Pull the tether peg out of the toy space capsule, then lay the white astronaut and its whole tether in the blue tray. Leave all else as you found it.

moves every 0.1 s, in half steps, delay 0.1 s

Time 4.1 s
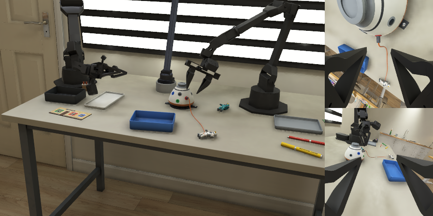C521 R465605607596509472476472407066 L534619602459590484589543515045

L477496502501494507491
L469508505503490508500
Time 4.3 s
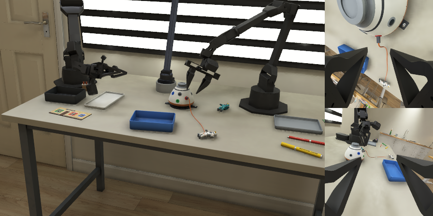C521 R465605607596509472476472407066 L534619602459590484589543516038

L463520507505488509496
L463524504
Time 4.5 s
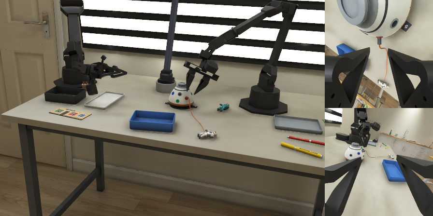C521 R465605607596509472476472407066 L533621602459590484588543520030

L465524499501494507500
L470518497
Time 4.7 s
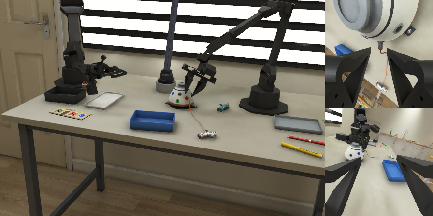C521 R465605607596509472476472407066 L531624602459590484587544523030

L473514496
hold
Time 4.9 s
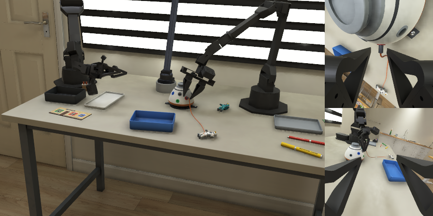C521 R465605607596509472476472407066 L530627602459590483587544524030

L481496498500500504497
hold
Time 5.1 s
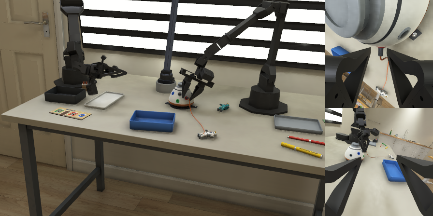C521 R465605607596509472476472407066 L529628602459590484587544524030

hold
hold
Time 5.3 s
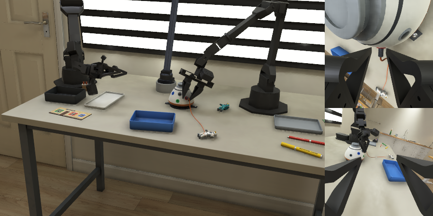C521 R465605607596509472476472407066 L529628602459590484587544524027

L488486497499500506500
hold
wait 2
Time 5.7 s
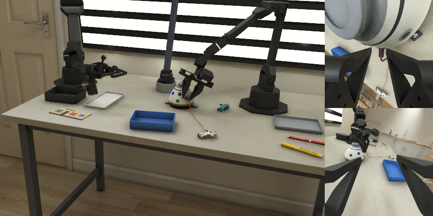C521 R465605607596509472476472407066 L529628602459590484586544524027

L490488497500500504473
hold
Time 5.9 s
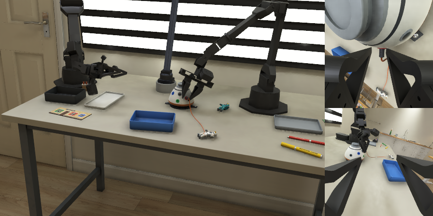C521 R465605607596509472476472407066 L529628602459590484586544524027

hold
hold
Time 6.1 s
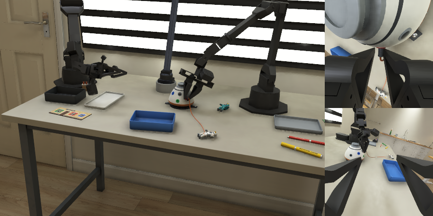C521 R465605607596509472476472407066 L529629602460590484587543525011

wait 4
L487484490
L493486483
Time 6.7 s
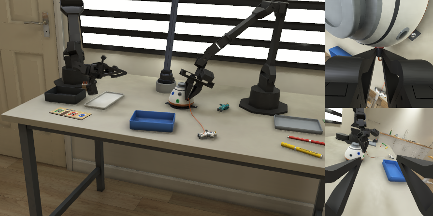C521 R465605607596509472476472407066 L530629602460590484587543525008

L498484477498500508500
L500482471
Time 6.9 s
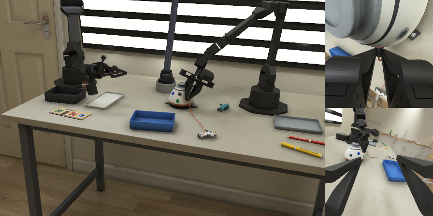C521 R465605607596509472476472407066 L529629602460590484587543524008

L502480468
L503476466
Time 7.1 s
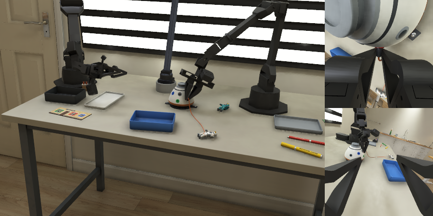C521 R465605607596509472476472407066 L529629602459590485587544523008

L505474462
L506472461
